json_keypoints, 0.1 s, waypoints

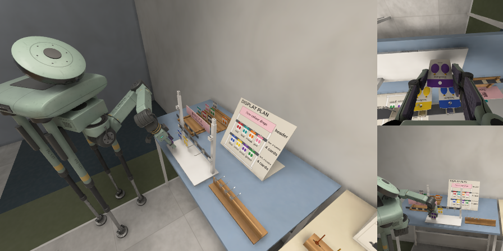R 585 128 98, 27 38 -89, -74 67 6, 51. Base. Camera 975 -492 747, -32 73 -60, 93 36 -7
{"arm": {"points": [552.8, 82.1, 204.0, 611.3, 104.0, 95.6, 558.5, 151.4, 99.9]}, "base": [0.0, 0.0, 0.000]}

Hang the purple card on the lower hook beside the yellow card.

{"arm": {"points": [577.9, 59.3, 202.9, 630.3, 84.2, 92.9, 582.7, 128.2, 99.5]}, "base": [-0.1, -0.2, 0.000]}
